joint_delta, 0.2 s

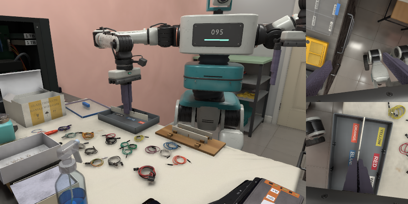R joints 81 76 -86 121 87 -85 -19, 373 -329 47, 2 4 -100, 90 -43 0, 2. L joints -20 123 35 132 120 -77 54, 315 265 182, 0 0 -100, 0 -100 0, 128. Torso joints 269. Camera 1098 -43 331, -92 -23 -31, -24 97 0

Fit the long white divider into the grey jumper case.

R494486494495488494509498
